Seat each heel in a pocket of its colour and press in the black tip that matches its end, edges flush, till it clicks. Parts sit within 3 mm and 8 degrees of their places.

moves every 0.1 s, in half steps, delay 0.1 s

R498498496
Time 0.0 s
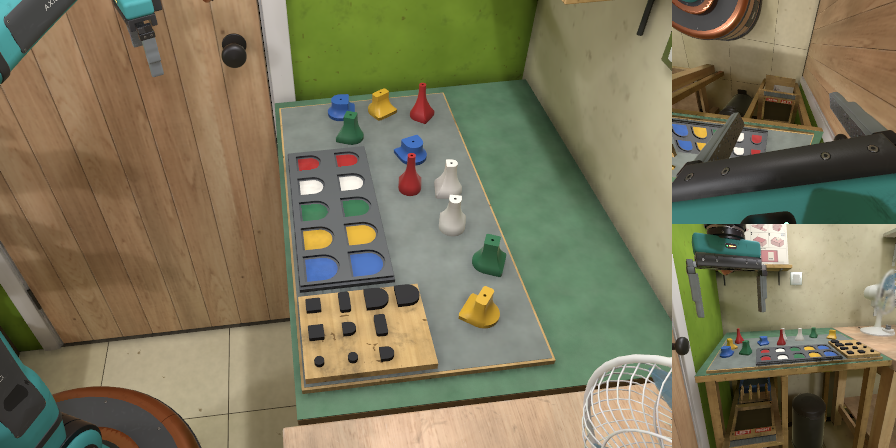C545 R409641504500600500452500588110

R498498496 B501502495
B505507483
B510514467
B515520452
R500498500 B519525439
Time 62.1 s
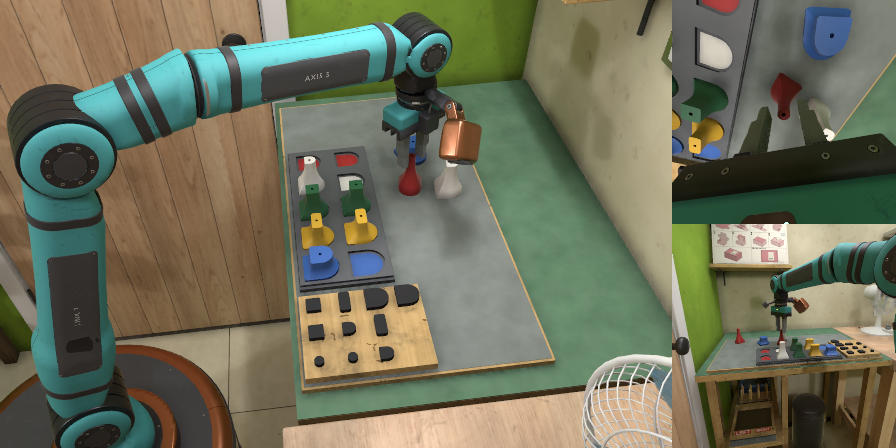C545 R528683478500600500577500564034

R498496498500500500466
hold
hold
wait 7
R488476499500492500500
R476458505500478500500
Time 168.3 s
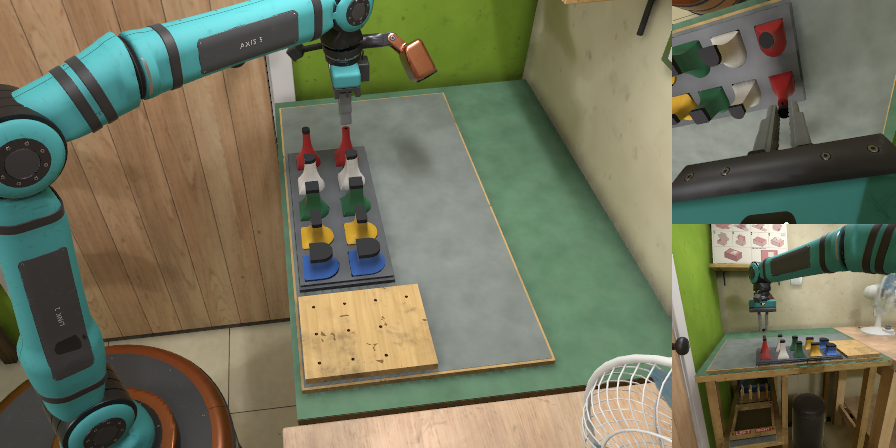C545 R498673498500600500489500599013

R498496496
hold
hold
R498502496
R496508496
R496514496
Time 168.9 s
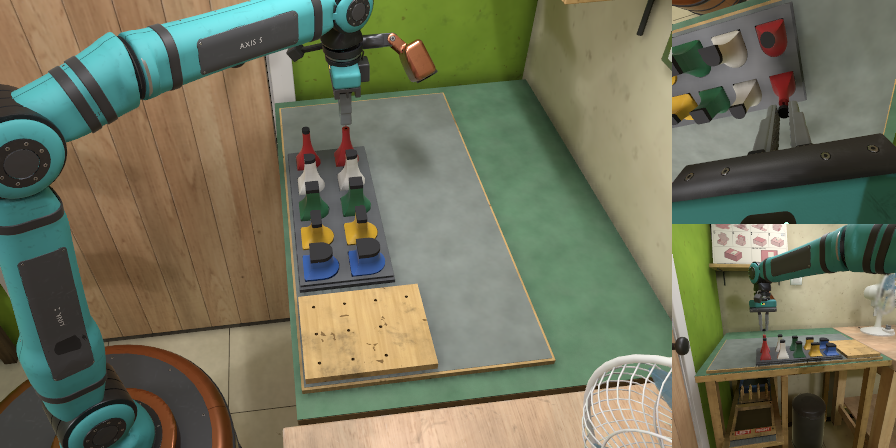C545 R498674497500600500489500599013

R498516498
hold
hold
hold
R498508498
R498516498
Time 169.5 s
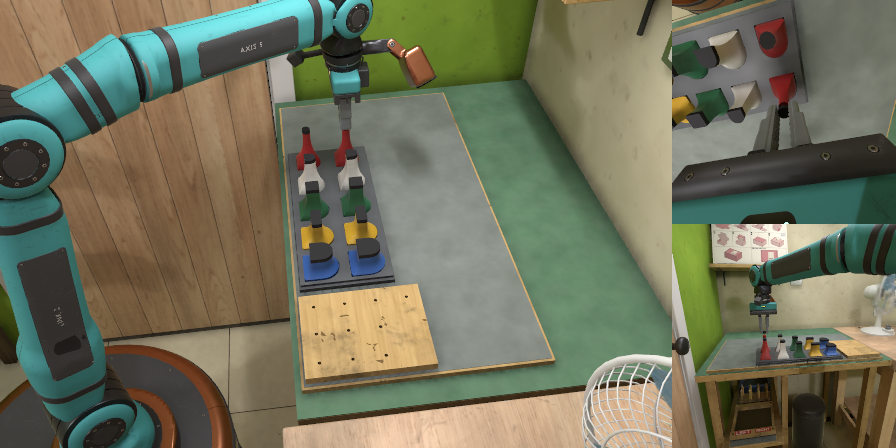C545 R497676497500600500489500599013

R498520498
R498520498
R498518498
R498514498
hold
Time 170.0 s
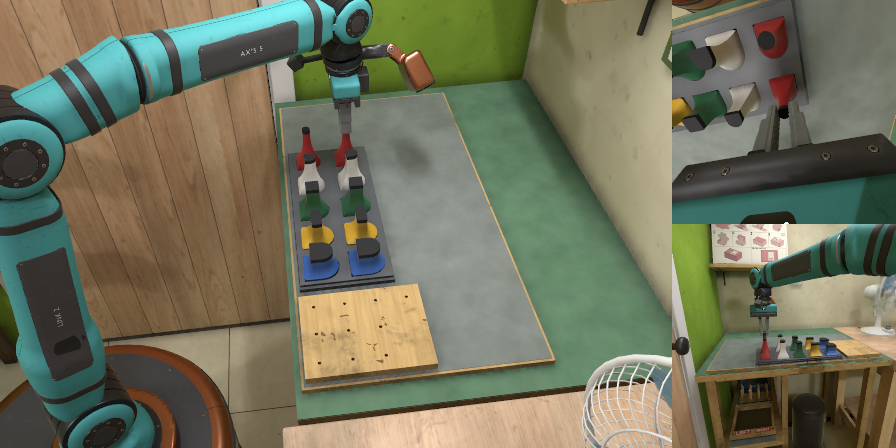C545 R497678497500600501489500599013

hold
R498504500
R498498500500500500512
hold
R498498498
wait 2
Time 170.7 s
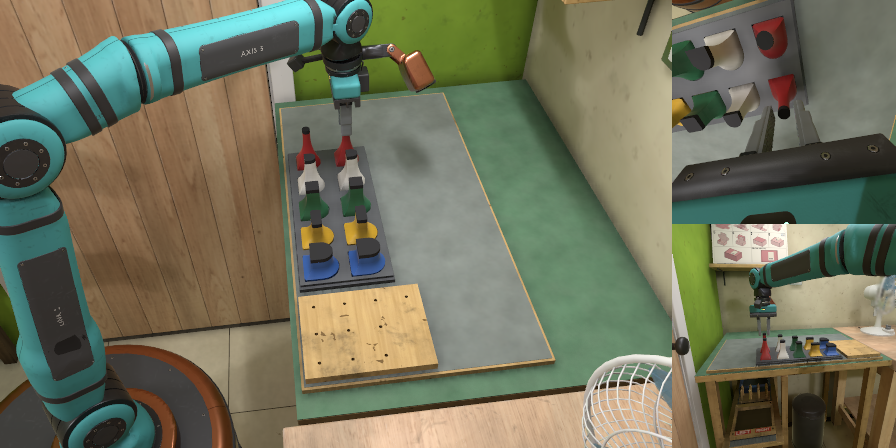C545 R497678497500600500489500599025

hold
hold
R496466496
R490434493500500500540
R473402482500500500540
R452394471500500500534
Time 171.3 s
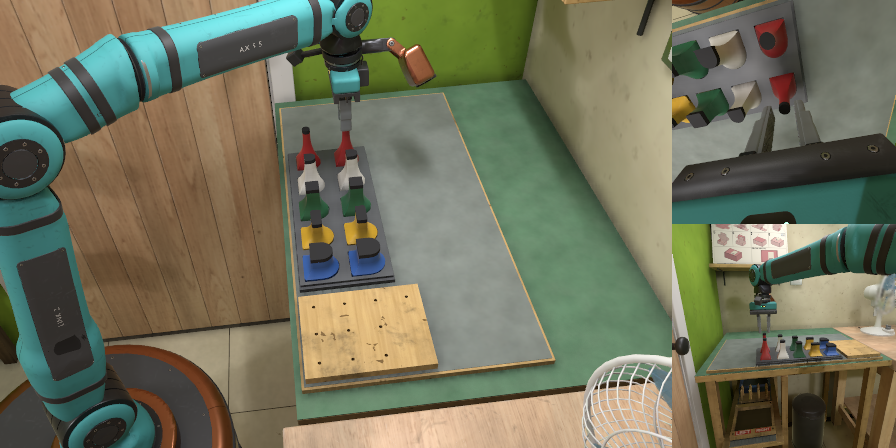C545 R497671497500600500489500599046

R426402458
R413418451
R421442453
R438460462
R465480478
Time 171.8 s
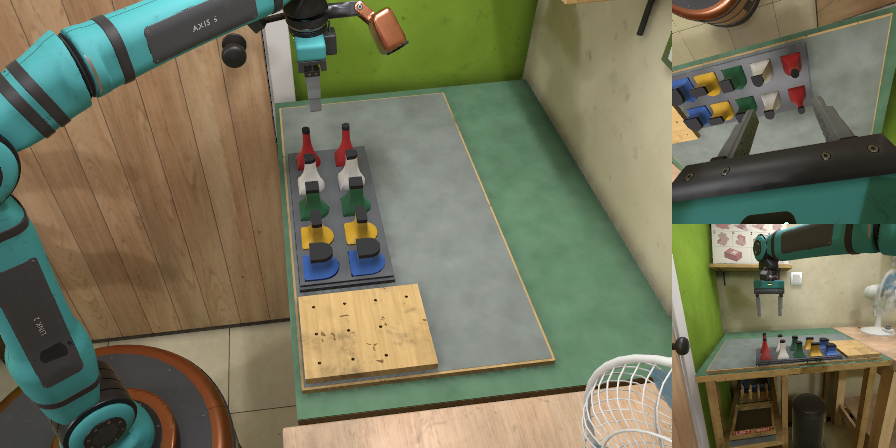C545 R482653489501600501489499599070

hold
hold
R498498498
hold
hold
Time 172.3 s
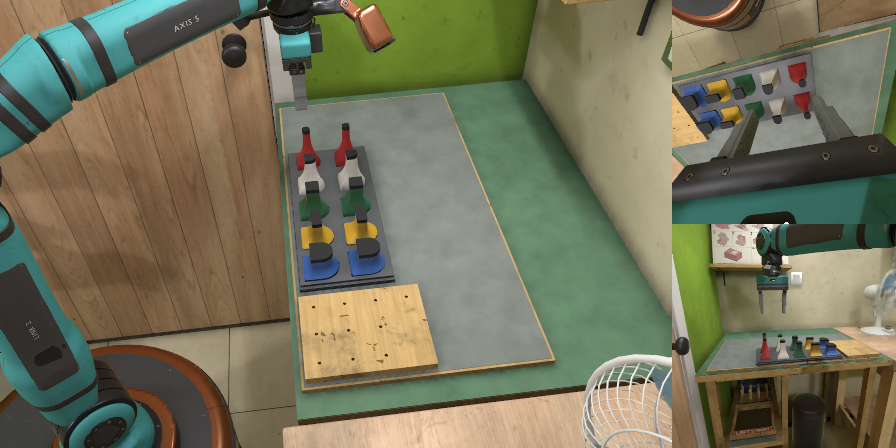C545 R478651486500600500489500599070

hold
hold
hold
hold
hold
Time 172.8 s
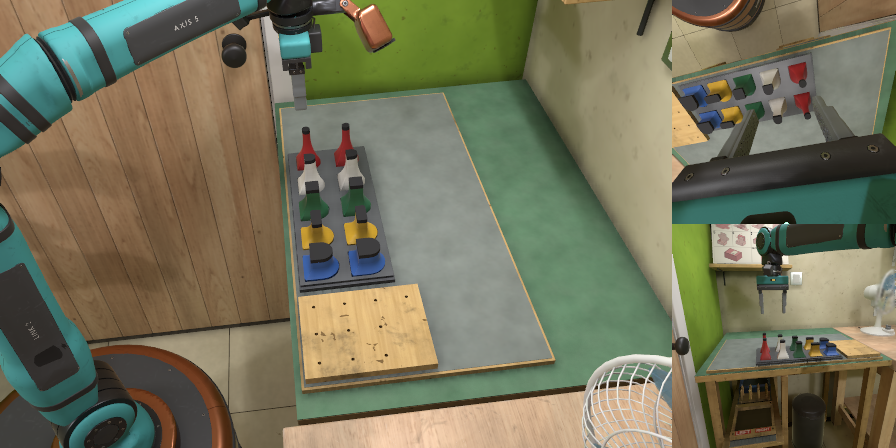C545 R478651486500600500489500599070

hold
hold
hold
hold
hold
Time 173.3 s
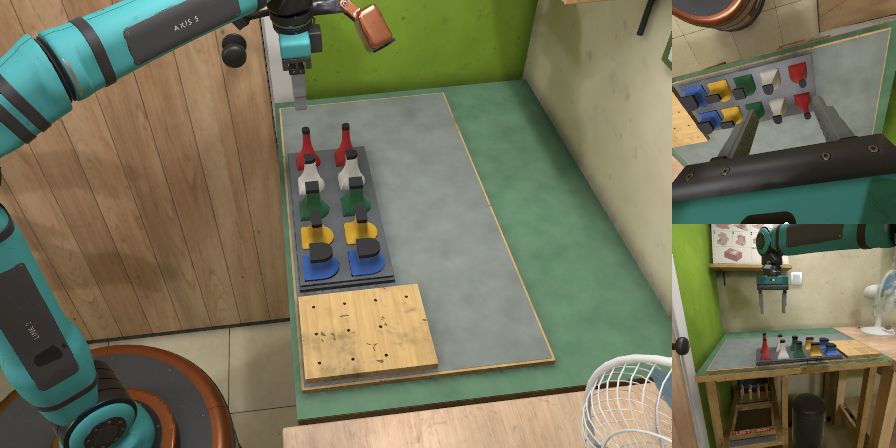C545 R478651486500600500489500599070

done
